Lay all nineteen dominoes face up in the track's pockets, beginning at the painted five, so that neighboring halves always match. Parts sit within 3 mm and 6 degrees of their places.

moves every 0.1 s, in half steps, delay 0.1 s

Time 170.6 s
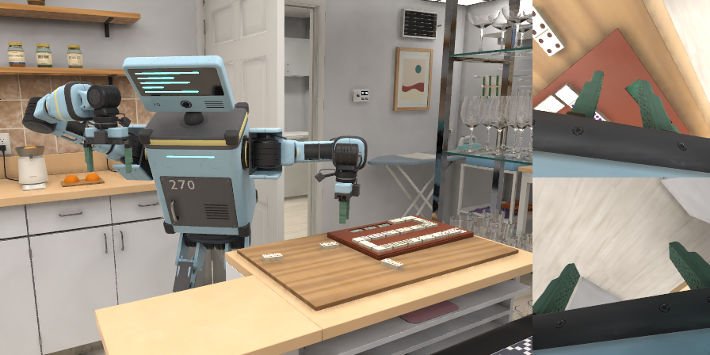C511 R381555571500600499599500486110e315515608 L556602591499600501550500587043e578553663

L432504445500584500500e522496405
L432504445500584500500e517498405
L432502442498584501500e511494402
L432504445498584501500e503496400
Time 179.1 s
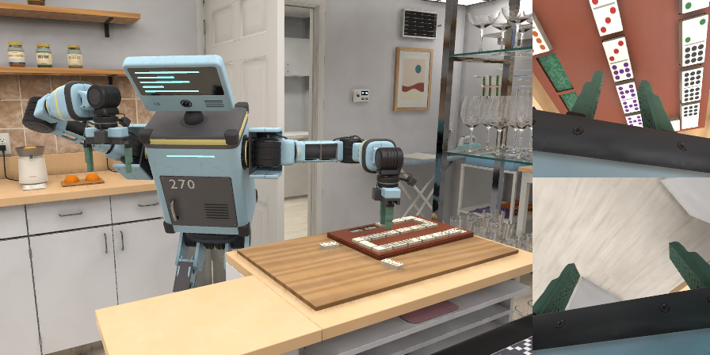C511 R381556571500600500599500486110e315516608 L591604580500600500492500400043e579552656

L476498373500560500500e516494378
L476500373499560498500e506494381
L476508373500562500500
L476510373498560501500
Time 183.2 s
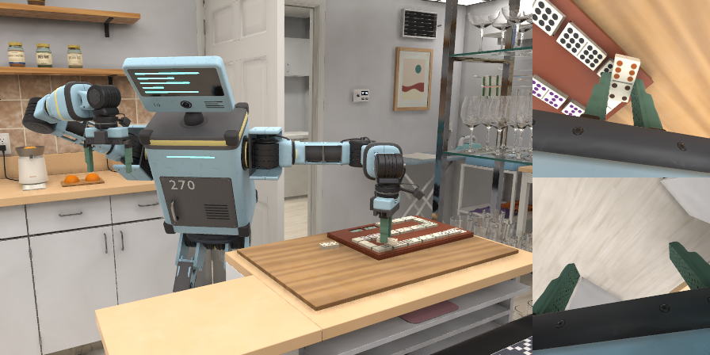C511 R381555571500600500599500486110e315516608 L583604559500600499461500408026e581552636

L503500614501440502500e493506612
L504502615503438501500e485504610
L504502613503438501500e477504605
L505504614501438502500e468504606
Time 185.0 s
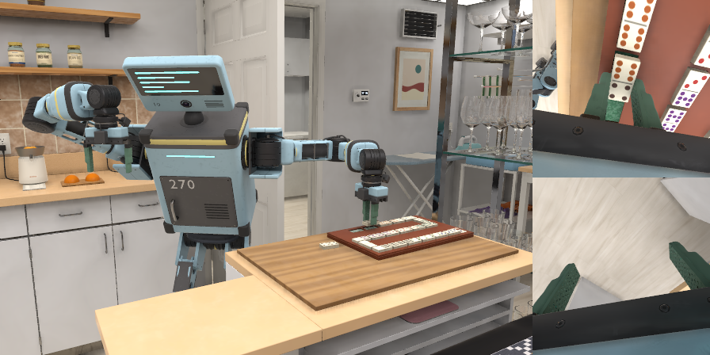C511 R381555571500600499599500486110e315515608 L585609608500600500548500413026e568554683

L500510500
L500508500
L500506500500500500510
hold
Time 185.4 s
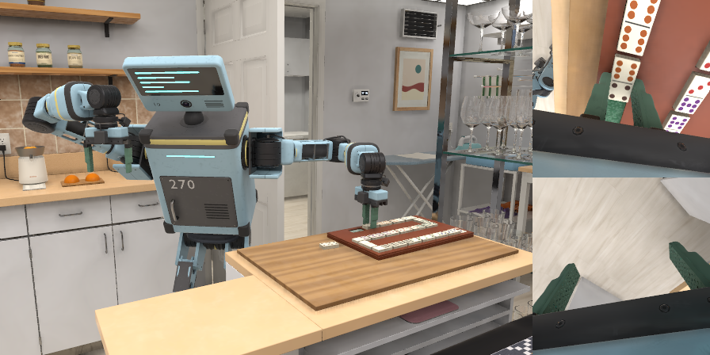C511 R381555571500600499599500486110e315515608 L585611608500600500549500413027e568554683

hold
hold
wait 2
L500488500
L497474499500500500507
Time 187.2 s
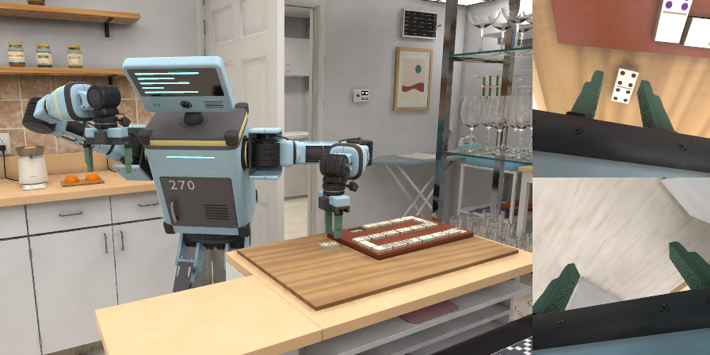C511 R381555571500600499599500486110e315515608 L546609572500600500536500407043e581552639

L491510492
hold
L500502500500502500500
hold
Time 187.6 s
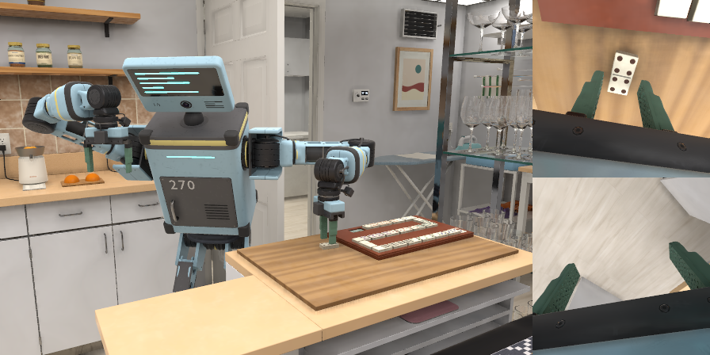C511 R381555571500600499599500486110e315516608 L544611570500600500536500407043e581552637

hold
hold
L500510500
L500518500
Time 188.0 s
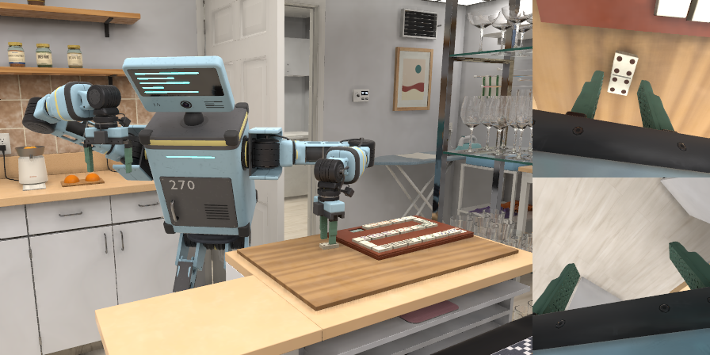C511 R381555571500600499599500486110e315516608 L544611570500600500536500407043e581552637

L500518500
L500514500
hold
L500502500
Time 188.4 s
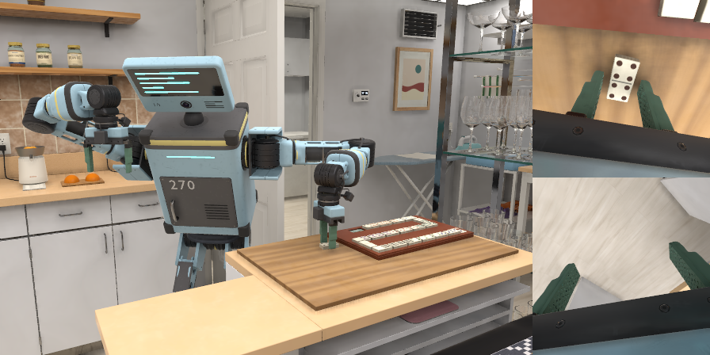C511 R381555571500600499599500486110e315516608 L544615570500600500536500407043e581552637

L500500500500500500472
hold
hold
hold
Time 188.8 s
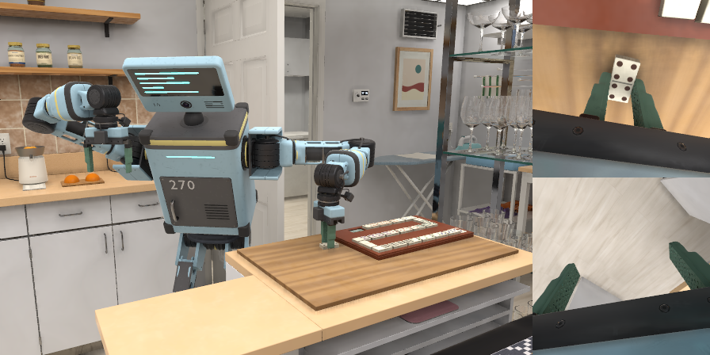C511 R381555571500600499599500486110e315516608 L544615570500600500536500407026e581552637

hold
hold
L500482500
L501464502
L510460513
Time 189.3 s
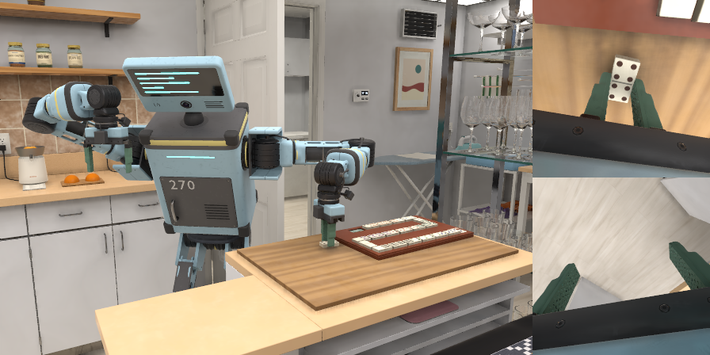C511 R381555571500600499599500486110e315516608 L544611570500600500536500407026e581551638

L525464527500496500500
L549472553500492500500e495508581
L569484576501490502500e486512609
L581496590501488502500e474510621
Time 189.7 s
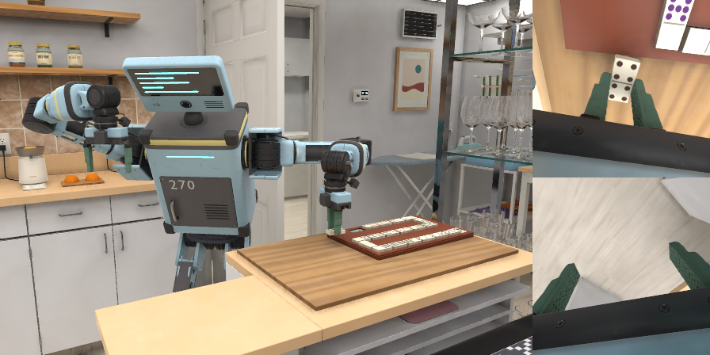C511 R381555571500600499599500486110e315515608 L554605581500600500540500408026e580553654

L582504591500486500500e465506617
L570508578502488499500e466504598
L555512561502492499500e471502570
L536512539502494499500
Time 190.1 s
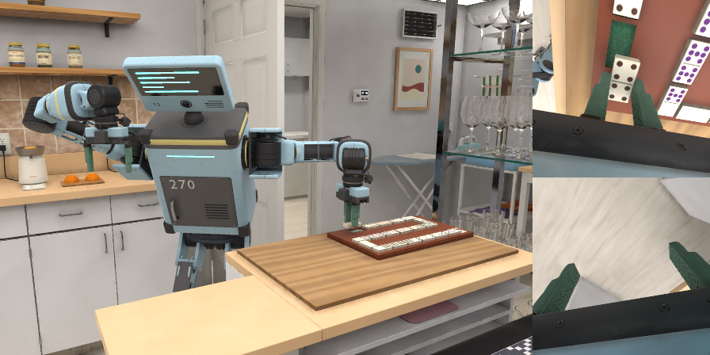C511 R381555571500600499599500486110e315515608 L569606598500600500548500412026e573554675

L518508520
L509506508
L503504501
hold
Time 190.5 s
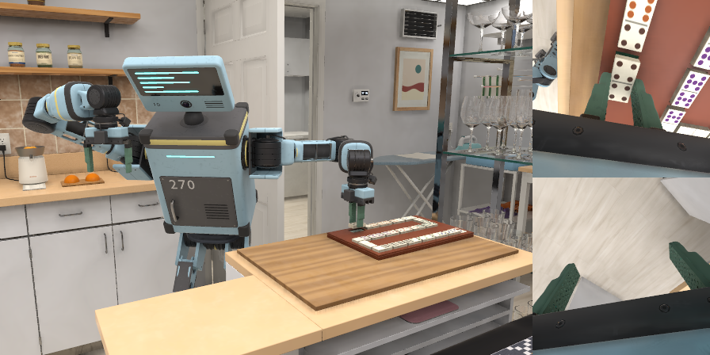C511 R381555571500600499599500486110e315515608 L572608601500600500549500413026e571554678

hold
hold
L500508500
L500514500
L500514500
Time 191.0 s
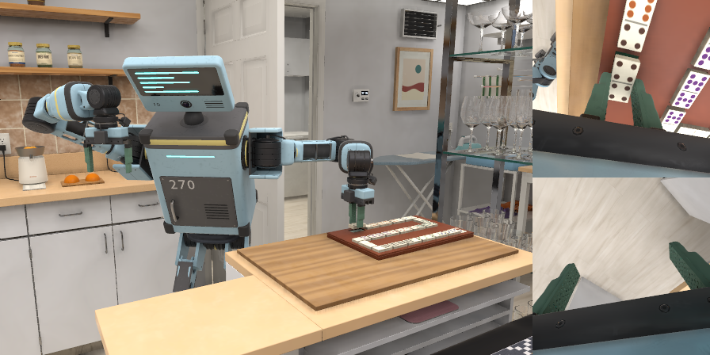C511 R381555571500600499599500486110e315515608 L572609601500600501549501413026e571554678

L499512498
L500508500
L500506500500500500510
hold
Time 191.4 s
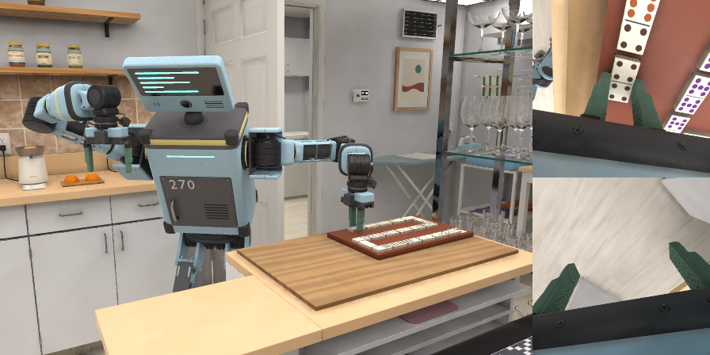C511 R381555571500600499599500486110e315515608 L572611600500600501549500413027e571554677

hold
hold
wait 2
L500486500
L500468500500500500540e499502503
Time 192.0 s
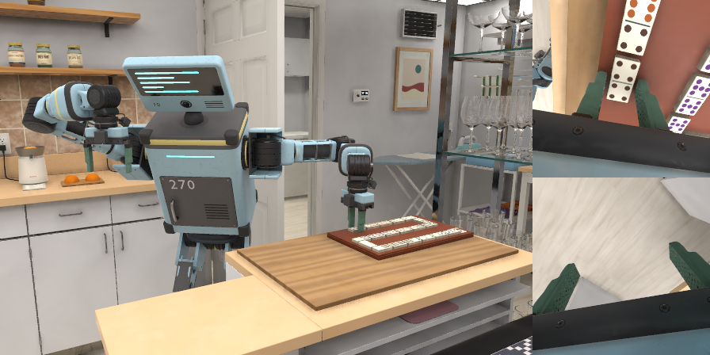C511 R381555571500600499599500486110e315515608 L572611600500600501549501413036e571553677

L501444502500500500540
L498424501500500500540
L498414504500500500540
L494410506500500500540e499450498
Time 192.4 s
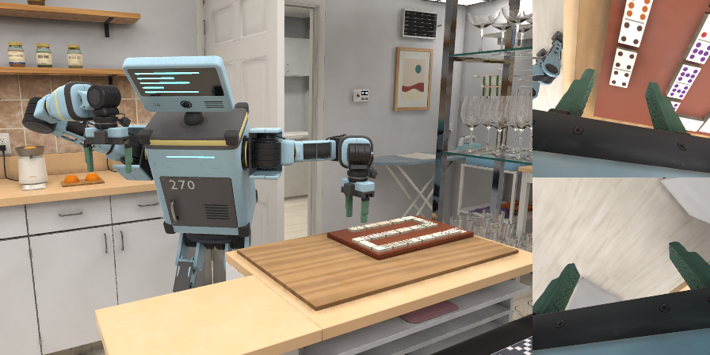C511 R381555571500600499599500486110e315515608 L572597601500600500549500413077e572551677

L493414504e497438499
L490422503e496444498
L490438503e495454499
L493454504
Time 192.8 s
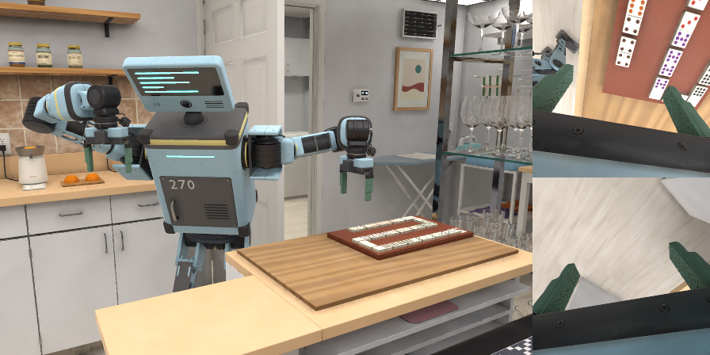C511 R381555571500600499599500486110e315515608 L570579601500600500549500413110e571539677

L495472503
L498486501
hold
L500498500
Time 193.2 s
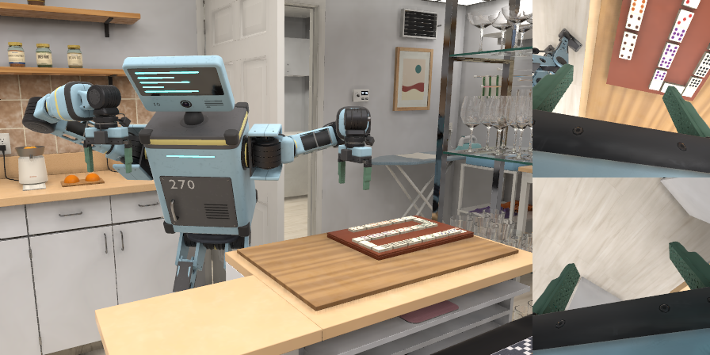C511 R381555571500600499599500486110e315515608 L569574602500600500549500413110e571538677

hold
hold
hold
hold
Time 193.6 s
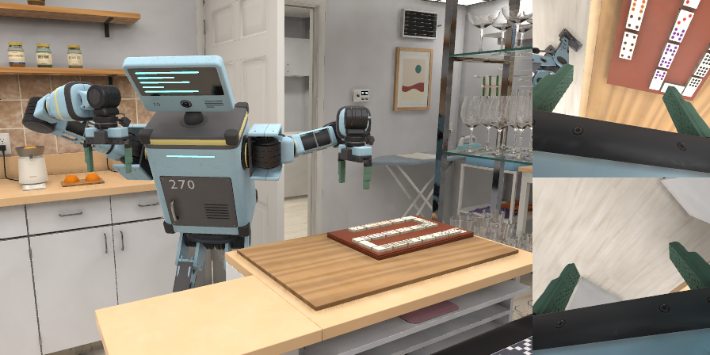C511 R381555571500600499599500486110e315515608 L569574602500600500549500413110e570538677

hold
hold
hold
hold
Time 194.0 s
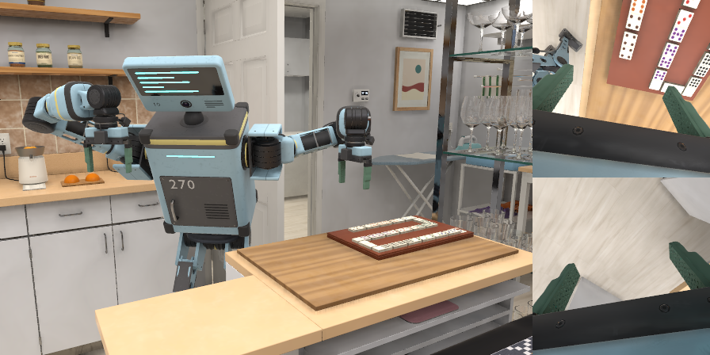C511 R381555571500600499599500486110e315515608 L569574602500600500549500413110e570538677

done
